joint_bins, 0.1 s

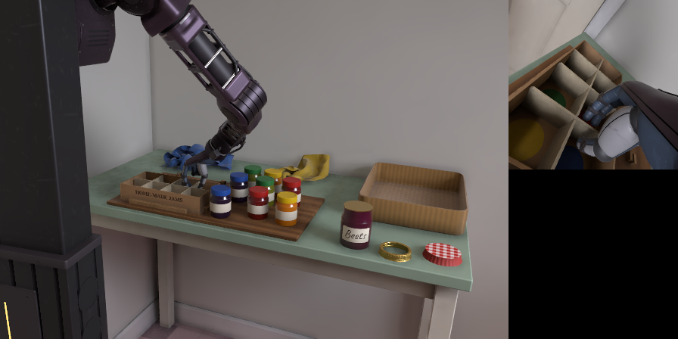R joints 31 33 -59 65 95 -49 -80, 439 -112 853, -1 8 -100, 15 98 8, 21, tips 12 22 104, 21 55 105, 7 56 104, -8 32 51, -18 32 48. Torso joints 862. Base. Camera -751 -594 1315, 92 24 -30, 26 -97 3

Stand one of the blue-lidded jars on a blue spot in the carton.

128 130 128 133 127 128 132 194 128 128 128 127 129 128 128 130 128 128 129 129 128 128 128 128 128 128 128
